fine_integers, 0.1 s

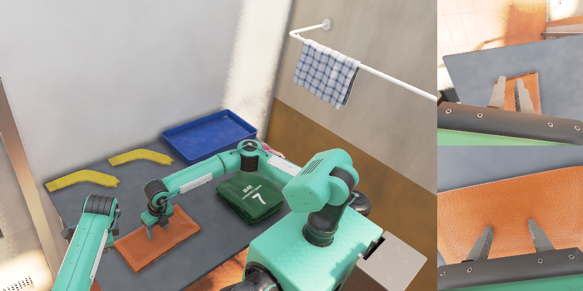R 555 164 31, 1 -1 -100, 2 -100 1, 60. L 510 390 178, 17 0 -99, 92 -35 16, 16. Base. Camera -154 619 1100, 55 -57 -61, -66 -74 9
55462,16431,3127,31310,342,195,5986,50966,39012,17824,24927,17297,2082,1637,0,0,0

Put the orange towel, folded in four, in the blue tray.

55341,16449,2575,31317,344,199,5986,50966,39019,17823,24925,17297,2081,1637,-1,-5,0
